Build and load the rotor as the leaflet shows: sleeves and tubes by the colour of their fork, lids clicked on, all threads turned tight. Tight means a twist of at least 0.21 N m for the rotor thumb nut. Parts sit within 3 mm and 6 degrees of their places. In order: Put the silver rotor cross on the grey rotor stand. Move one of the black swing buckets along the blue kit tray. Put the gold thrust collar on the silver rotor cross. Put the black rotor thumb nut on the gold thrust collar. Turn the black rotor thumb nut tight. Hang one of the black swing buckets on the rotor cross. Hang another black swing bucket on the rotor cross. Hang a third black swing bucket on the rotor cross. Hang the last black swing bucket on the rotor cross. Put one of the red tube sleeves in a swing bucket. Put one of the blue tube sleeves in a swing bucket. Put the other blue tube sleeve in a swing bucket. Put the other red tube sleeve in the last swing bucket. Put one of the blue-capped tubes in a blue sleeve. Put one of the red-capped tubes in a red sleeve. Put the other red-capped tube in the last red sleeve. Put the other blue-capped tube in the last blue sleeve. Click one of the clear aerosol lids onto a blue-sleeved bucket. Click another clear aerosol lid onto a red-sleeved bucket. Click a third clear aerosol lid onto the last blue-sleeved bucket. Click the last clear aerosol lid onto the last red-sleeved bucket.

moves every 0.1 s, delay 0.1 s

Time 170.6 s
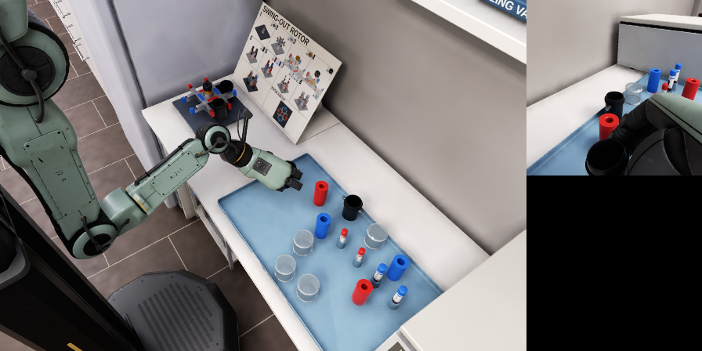C552 R514713418540582542573499432037t519525649i531580650m508582649r486552567e406675352

R495505506509519491500
R496505506508519490500
R496507506507517490500
R496510506506514491500
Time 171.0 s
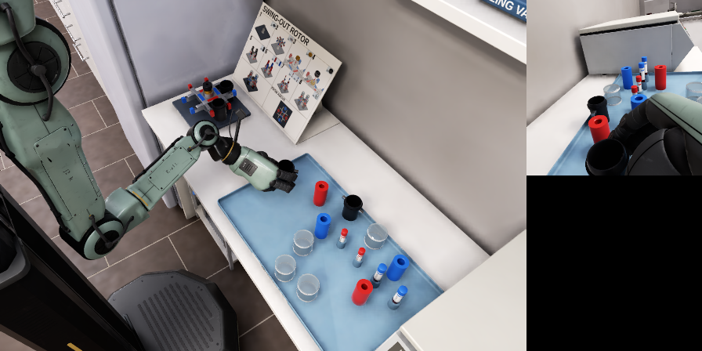C552 R513715420563569537551500414037t519525649i531580650m508582649r486552567e410676353

R498514504504509494500
R499513501502505497500
hold
hold
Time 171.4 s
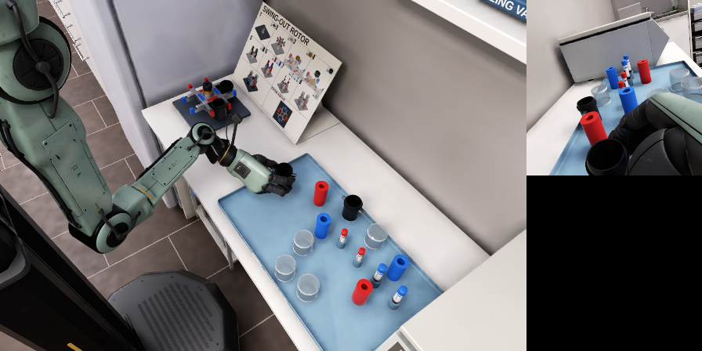C552 R513719421570563533543500410037t519525649i531580650m508582649r486552567e412676356

R500500500
hold
R501503500499500502500
R502509500496500506500t502516497
